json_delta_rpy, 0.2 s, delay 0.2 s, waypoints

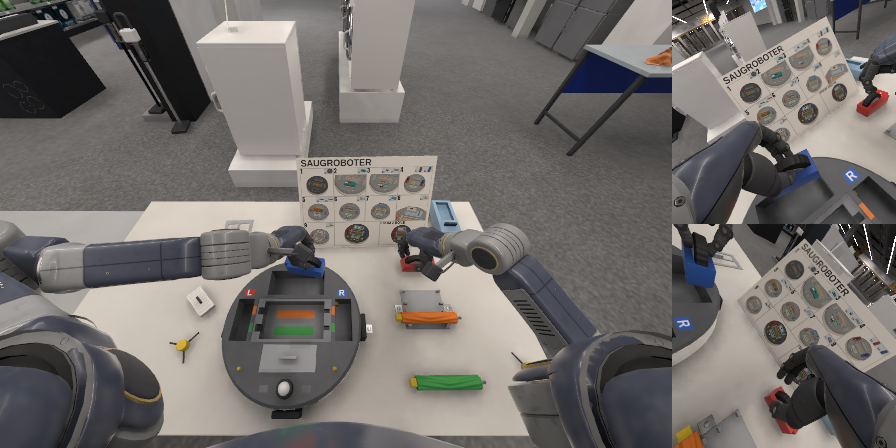R 397 -199 139, 0 0 -100, 88 48 0, 32, tips 15 23 125, 24 70 125, 6 70 125, -10 40 66, -22 39 60. L 377 74 181, -4 -26 -97, -98 19 0, 13, tips 15 -33 125, 24 -61 125, 7 -61 126, -10 -43 56, -22 -41 51. Base. Head 0 52. Camera 108 0 666, 61 0 -79, 0 -100 0

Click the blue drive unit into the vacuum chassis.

{"right": {"position": {"x": 19.5, "y": -21.1, "z": -6.9}, "rotation": {"roll": -0.2, "pitch": -0.5, "yaw": -9.2}, "grip": 0.34, "thumb": {"thumb_x": 0.1, "thumb_y": -0.3, "thumb_z": 0.1}, "index": {"index_x": -0.1, "index_y": -0.4, "index_z": 0.5}, "middle": {"middle_x": 0.0, "middle_y": 0.6, "middle_z": 0.5}, "ring": {"ring_x": -0.1, "ring_y": 0.2, "ring_z": -0.5}, "little": {"little_x": 0.2, "little_y": 0.0, "little_z": 0.1}}, "left": {"position": {"x": -17.0, "y": -13.5, "z": 1.6}, "rotation": {"roll": 0.0, "pitch": 0.1, "yaw": -9.2}, "grip": 0.00, "thumb": {"thumb_x": 1.9, "thumb_y": -19.6, "thumb_z": -7.5}, "index": {"index_x": -1.8, "index_y": 9.2, "index_z": -3.1}, "middle": {"middle_x": -0.5, "middle_y": 10.4, "middle_z": -4.3}, "ring": {"ring_x": -0.1, "ring_y": -0.2, "ring_z": -0.1}, "little": {"little_x": 1.0, "little_y": 1.3, "little_z": 1.0}}, "base": {"forward": -0.1, "left": 0.0, "turn_left": 0.0}}
